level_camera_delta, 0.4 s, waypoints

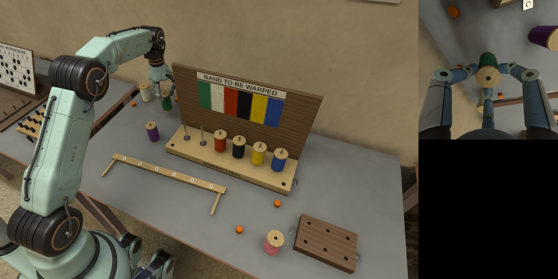R -221 626 825, 0 100 0, -94 0 -33, 39, tips 0 -28 146, 24 13 146, -24 14 146. Base. Camera 753, -3 75 66, 100 4 0

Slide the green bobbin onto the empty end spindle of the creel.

R472450425500500500485t500509497i487493495m513493494 B500500500
